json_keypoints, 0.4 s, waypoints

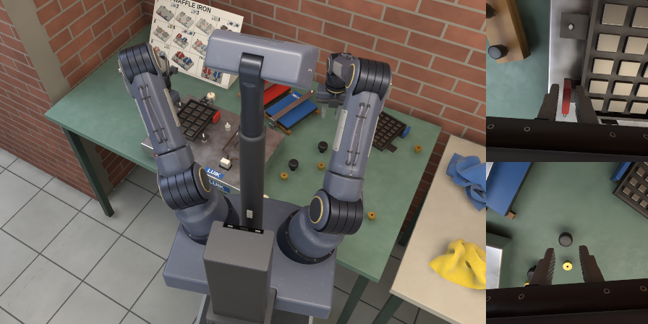R 547 -162 987, 0 0 -100, 7 -100 0, 34. L 481 420 937, 0 0 -100, -31 -95 0, 22. Base. Camera -560 -105 2096, 60 14 -79, 21 -98 -1
{"right": {"points": [546.6, -161.7, 1107.3, 545.2, -135.1, 987.3, 549.2, -188.5, 987.3]}, "left": {"points": [481.3, 419.8, 1056.5, 474.5, 399.7, 936.5, 487.6, 439.8, 936.5]}, "base": [0.0, 0.0, 0.000]}

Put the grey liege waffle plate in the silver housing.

{"right": {"points": [554.7, -170.1, 1101.3, 554.4, -145.5, 981.2, 555.9, -195.1, 981.3]}, "left": {"points": [481.0, 421.5, 1076.5, 474.3, 399.0, 956.8, 487.8, 440.6, 956.2]}, "base": [-0.1, 0.0, 0.000]}
